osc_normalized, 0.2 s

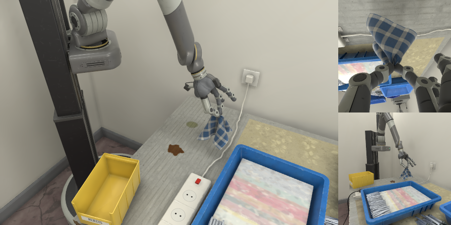R 524 -295 218, 42 -26 -87, 73 66 15, 0, tips 0 -13 176, 30 94 176, 0 7 179, -30 94 176. Camera 104 -1078 861, 20 77 -60, 97 -26 0

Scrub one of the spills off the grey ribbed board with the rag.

[-0.275, 0.026, -0.071, 0.010, 0.004, -0.059, 1.00, 0.000, 0.000, 0.000, 0.000, 0.000, 0.000, 0.000, 0.000, 0.000, 0.000, 0.000, 0.000]
